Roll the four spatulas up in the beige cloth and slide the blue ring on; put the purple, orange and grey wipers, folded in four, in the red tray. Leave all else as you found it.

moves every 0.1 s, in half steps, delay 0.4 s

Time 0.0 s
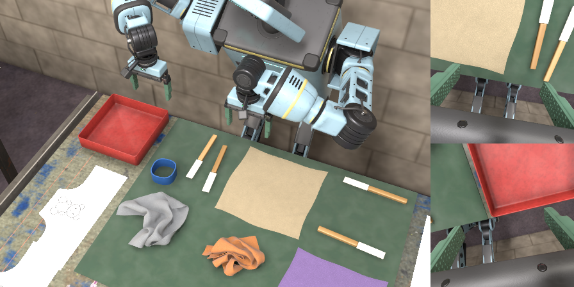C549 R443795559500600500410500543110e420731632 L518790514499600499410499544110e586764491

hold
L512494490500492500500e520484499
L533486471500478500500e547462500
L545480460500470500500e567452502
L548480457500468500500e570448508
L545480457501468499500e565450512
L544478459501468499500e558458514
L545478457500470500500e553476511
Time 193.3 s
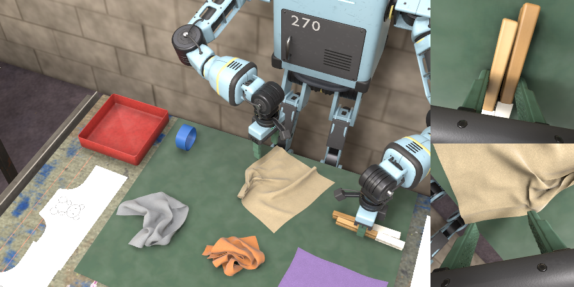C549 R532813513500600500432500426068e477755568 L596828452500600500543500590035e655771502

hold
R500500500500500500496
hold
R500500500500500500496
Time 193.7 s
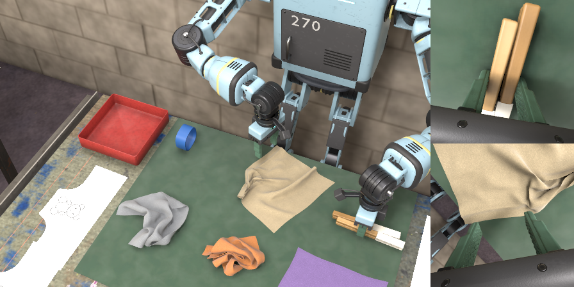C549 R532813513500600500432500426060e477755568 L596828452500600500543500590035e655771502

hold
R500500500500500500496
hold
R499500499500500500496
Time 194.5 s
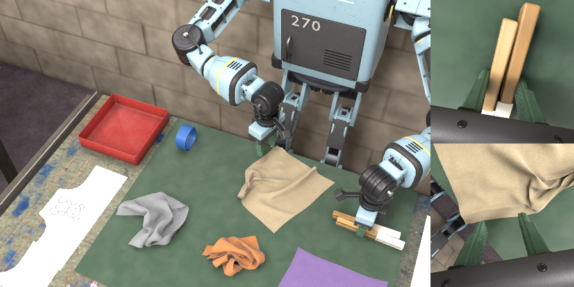C549 R532813513500600500432500426044e477755568 L596828452500600500543500590035e655771502

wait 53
L500502500
hold
hold
hold
hold
hold
hold
hold
hold
hold
hold
hold
hold
hold
hold
hold
hold
hold
hold
hold
hold
hold
hold
hold
hold
hold
hold
hold
hold
hold
hold
hold
hold
hold
hold
hold
hold
hold
hold
hold
hold
hold
hold
hold
hold
hold
hold
hold
hold
L500502500500500500514
L500500500500500500507
hold
hold
L500498500500500500510
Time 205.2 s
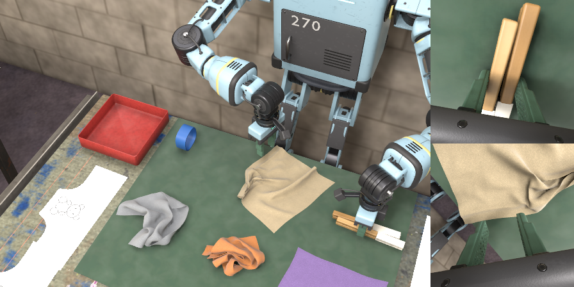C549 R532813513500600500432500426040e477755568 L596828452500600500543500590035e655771502

hold
L500492500
L501478499
L500466500
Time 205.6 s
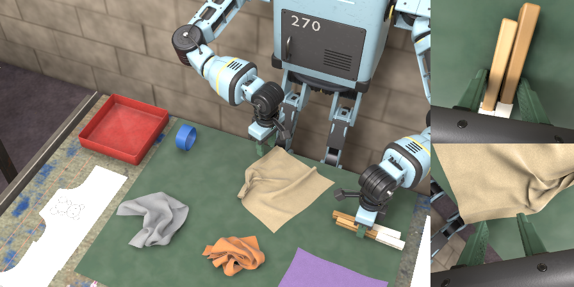C549 R532813513500600500432500426040e477755568 L596828452500600500543500590042e655771502

L500464500
L495468509500502500496
L484476534500508500500
L475482556500514500496
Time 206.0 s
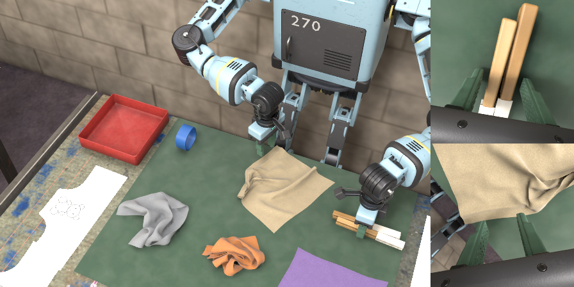C549 R532813513500600500432500426040e477755568 L597827452500600500543500590052e656770502

R501500501 L472486565500516500500
L472486565500516500496
L474486563503514500500
L472490565503514500497
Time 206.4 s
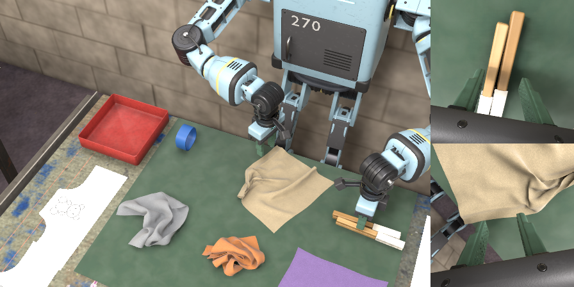C549 R532813513500600500432500426040e477755568 L595819455500600500546500589048e657769501

L471500572500514500500
L470510576500512500500
L470512579503512500500
L474508563500508500500
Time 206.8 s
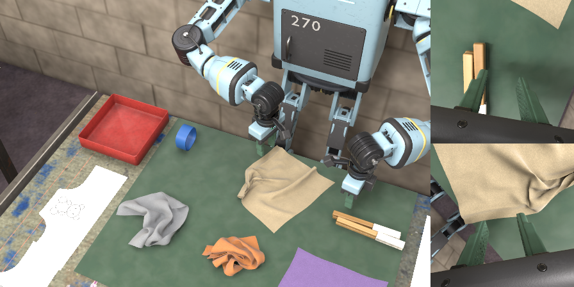C549 R532813513500600500432500426040e477755568 L589815469500600500556500583040e658771503

L484506534500504500500
L497502509501502501497
hold
hold
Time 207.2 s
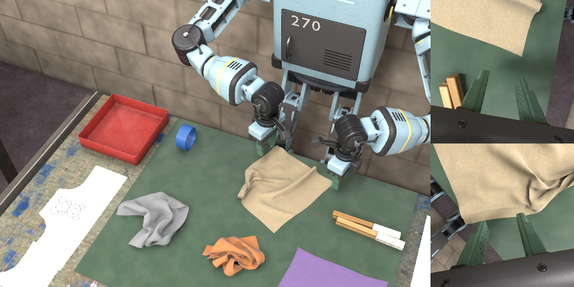C549 R532813513500600500432500426040e477755568 L582816485500600500564500577037e656774505

hold
hold
hold
R518522516500500500495 L490514505500500500497
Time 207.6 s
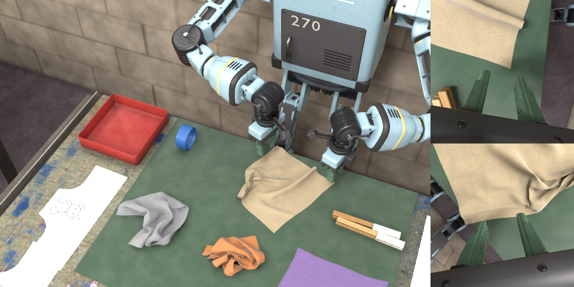C549 R532813513500600500432500426040e477755568 L581817490499600500565500576034e656776506

R538544533500500500490 L479528511500500500496
R544552541 L475536512
R539546537 L478532509
R525542523 L485530508
R512534508 L493528504
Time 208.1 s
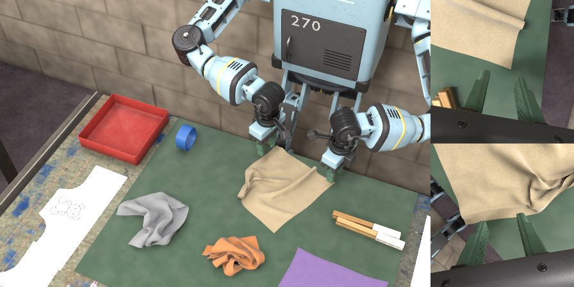C549 R534815514500600500432500426038e477756568 L580818490499600500565500576031e655776506

R503524500 L499520501
R500512500 L500510500
R500506500 L500506500
R500506500 L500506500
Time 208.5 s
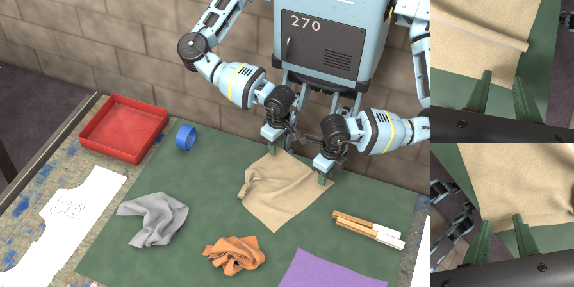C549 R542825522500600500432500426030e480763569 L575825492500600500565500576030e651780507

R500504500
hold
hold
R500502500501500501495 L500504500501500499495
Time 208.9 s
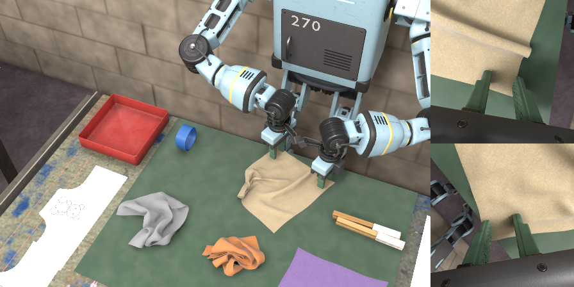C549 R542829522500600500432500426030e481765569 L575828493499600500565500576030e651781508

hold
hold
L501504501500500500500
R500502500500500500496 L501504501500500500496
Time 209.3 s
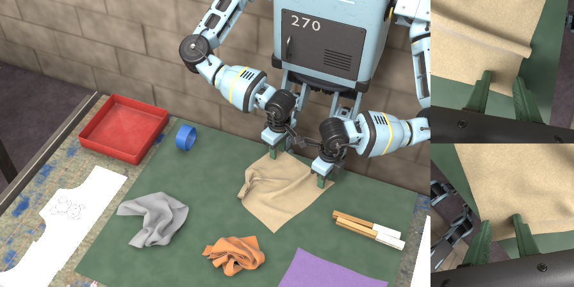C549 R542829522500600500432500426030e481765569 L575829493499600500565500576029e651781508

hold
hold
hold
R500502500501500499497 L501504501501500499496
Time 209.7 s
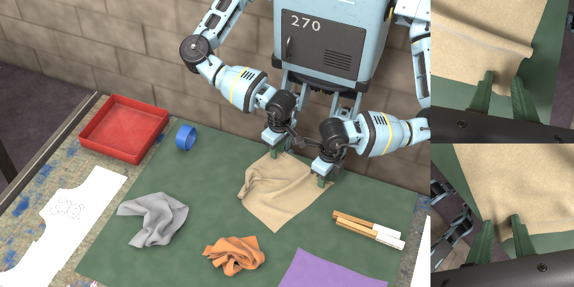C549 R542829522500600500432500426022e481765569 L575829493500600500565501576021e651781508

hold
hold
hold
R500502500500500500496 L500504500500500500496
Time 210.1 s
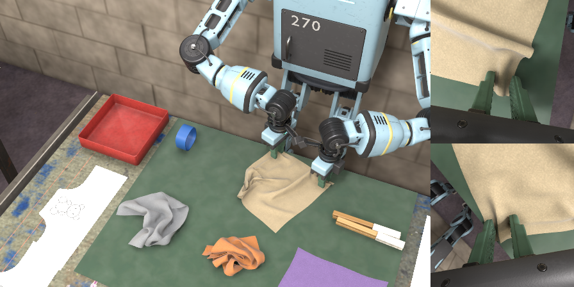C549 R542829522500600500432500426019e481765569 L575829493500600500565501576018e651781508

hold
L501504501
hold
R500502500500500500496 L501504501501500499497
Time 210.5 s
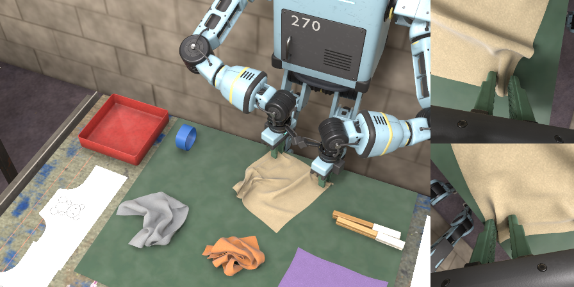C549 R542829522500600500432500426015e481765569 L575829493500600500565500576014e651781508

hold
hold
hold
R500502500500500500497 L500504500500500500497
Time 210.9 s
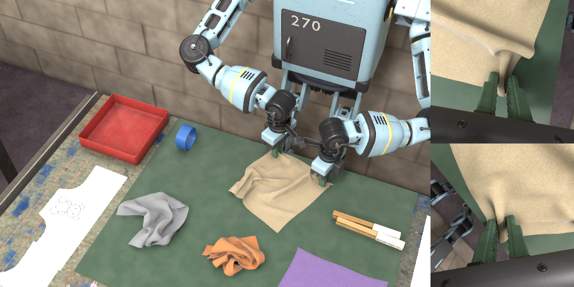C549 R542829522500600500432500426015e481765569 L575829493500600499565501576014e651781508

hold
hold
hold
R500502500501500499497 L501504501500500500497
hold
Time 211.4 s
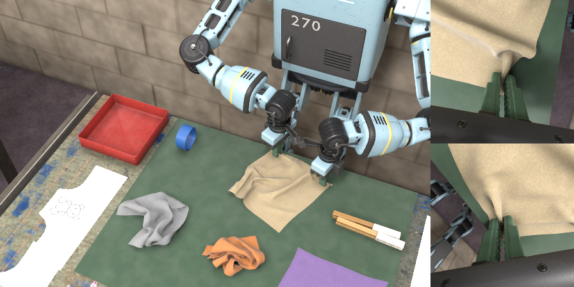C549 R542829522500600500432500426008e481765569 L575829493500600500565500576007e651781508

hold
hold
hold
hold
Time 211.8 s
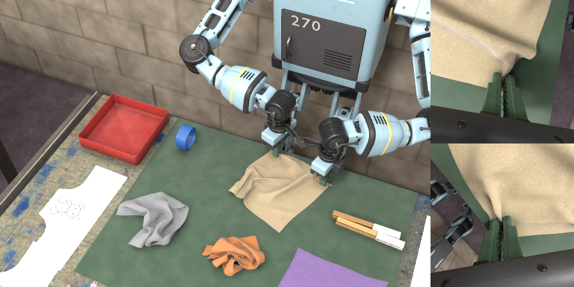C549 R542829522500600500432500426006e481765569 L575829493500600499565501576005e651781508

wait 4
R497492497 L500492500
R496480496500498500500 L500482497
R494472495499496501500 L497474494500502500500
R494472495500496500500 L497472494
R487464488500496500500 L491464489501498499500
R477454481500494500500 L485456484501494499500e482474481
R472450477500494500500 L482450481500494500500e483458471
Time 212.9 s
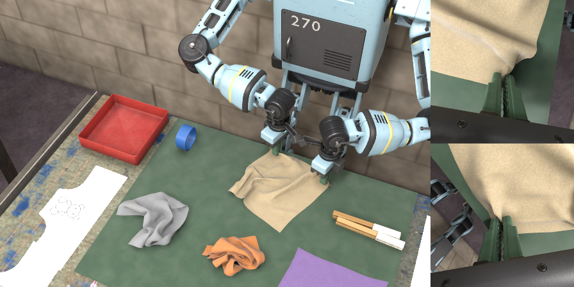C549 R542826521500600500433500426006e481764569 L575826492500600499565501576005e651780508

R472452477500494500500 L482450484500494500500e485456472
R474450478500494500500 L484452482500494500500e485454472
R474450478500494500500 L484452482500494500500e485454475
R474452475500494500500 L485452481501494501500e485452475
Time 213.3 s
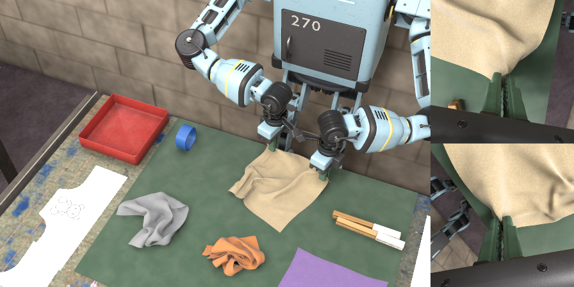C549 R538817518500600500436500423006e479759568 L572817489500600500564500577005e648776505

R472450474500494500500 L481450479501494501500e482452478
R466450471500492500500 L475450477500492500500e475448480
R461450466500492500500 L471450476500492500500e467450483
R458452463500492500500 L468450473500492500500e461460489
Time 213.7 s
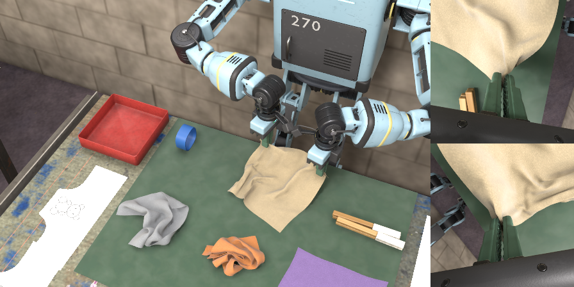C549 R532806513500600500440500420006e476753567 L568806486500600500560500580005e644766499

R461452463500492500500 L468452473500492500500e462458491
R461450463500492500500 L466450471500492500500e463448490
R458448463499492501500 L466448471500492500500e460452493
R458452463499492501500 L468452473500492500500
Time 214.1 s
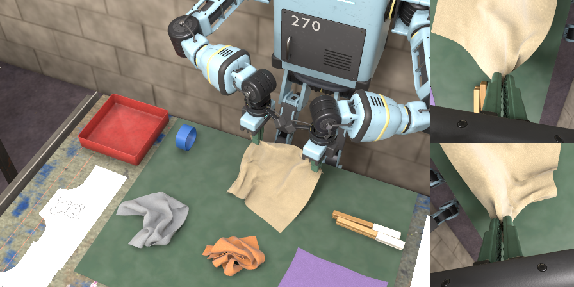C549 R524795506500600500444500417006e475746566 L563794480500600500556500583005e639755494

R459452465500492500500 L467452474497494500500
R463460466500494500500 L469460474497494500500
R469472468499496501500 L475470474500494500500
R472476468499496501500 L476476472500496500500
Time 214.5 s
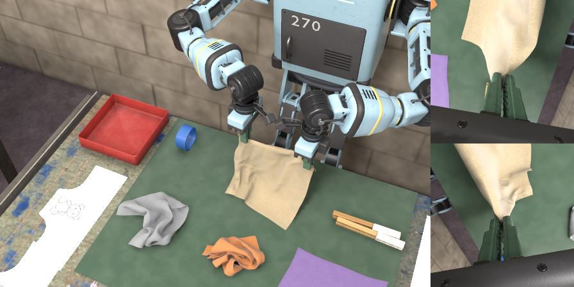C549 R516785499500600500449500414006e475739565 L556785475500600501551499586005e631745492

R472476468500496500500 L475476474499496501500
R472476468500496500500 L477474475499496501500
R472476468499496501500 L477476475500496500500
R472474468499496501500 L475474474500494500500
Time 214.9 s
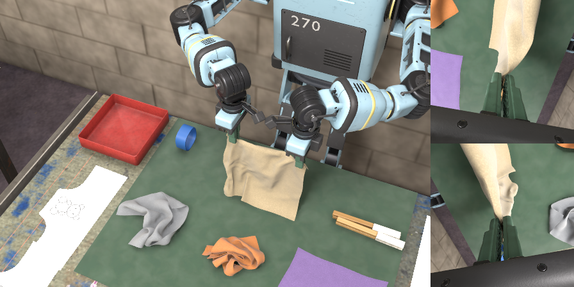C549 R507776491500600500454500411006e478733562 L549775469500600500546500589005e622738493

R472478471500496500500 L478476477
R484486482 L487486485497498500500
R497496494499498501500
L500500500
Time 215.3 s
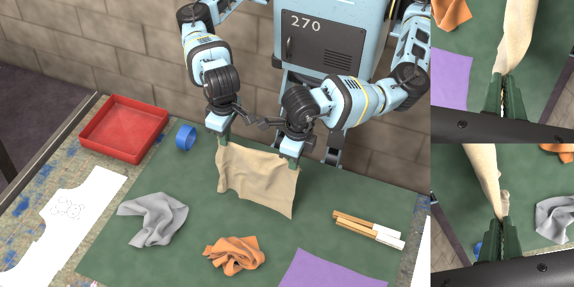C549 R502771485500600500456500410006e482729558 L545770464500600500544500590005e613733495

R500500500
hold
hold
hold
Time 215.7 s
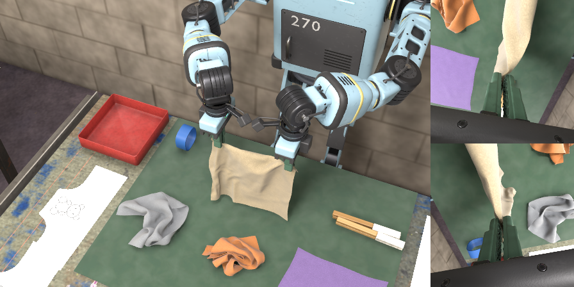C549 R498767481500600500458500409006e487726556 L542767461500600500542500591005e608730497

hold
hold
hold
hold
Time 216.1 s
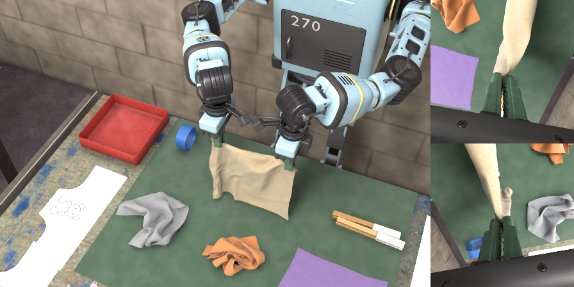C549 R498767481500600500458500409006e486726556 L542767461500600499542501591005e608729497

hold
hold
hold
hold
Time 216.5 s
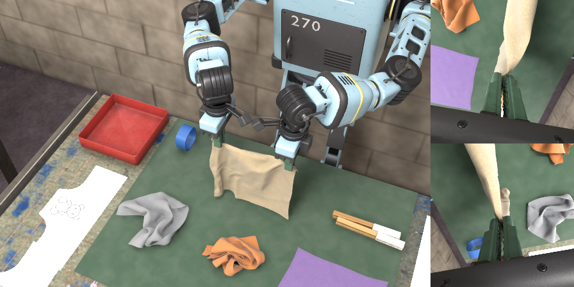C549 R498767481500600500458500409006e487726556 L542767461500600499542501591005e608730497

hold
hold
hold
hold
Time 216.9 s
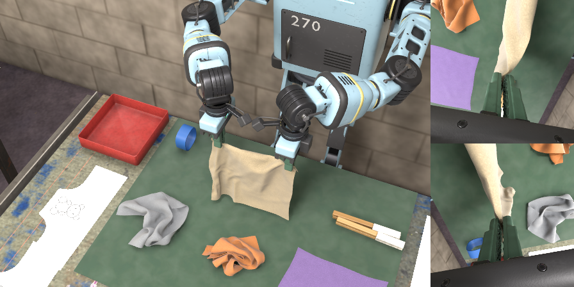C549 R498767481500600500458500409006e487726556 L542767461500600499542501591005e608730497

hold
hold
hold
hold
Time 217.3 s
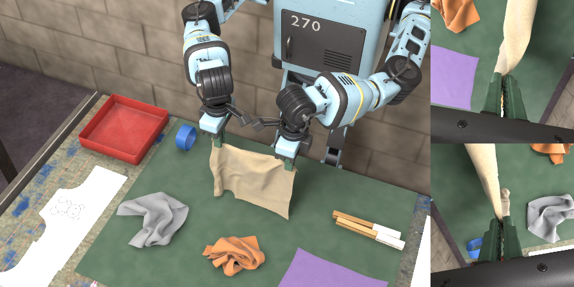C549 R498767481500600500458500409006e487726556 L542767461500600499542501591005e608730497

hold
hold
hold
hold
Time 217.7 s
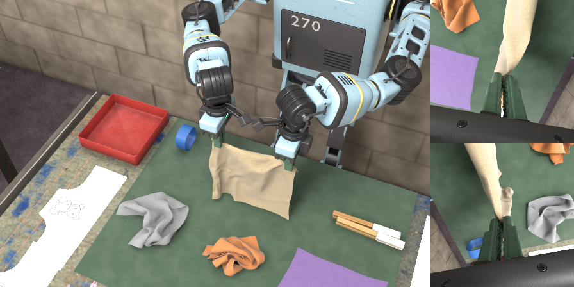C549 R498767481500600500458500409006e487726556 L542767461500600499542501591005e608730497

hold
hold
hold
hold
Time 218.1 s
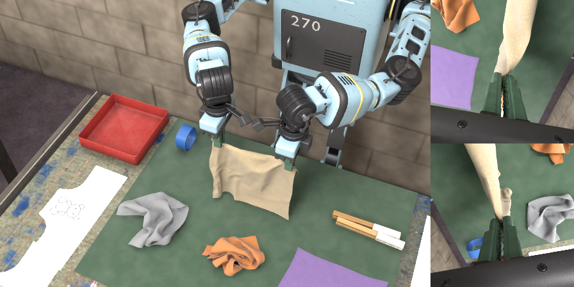C549 R498767481500600500458500409006e487726556 L542767461500600499542501591005e608730497

hold
hold
R499500499 L500500497
R493500488 L494500486
R488500475 L488500475
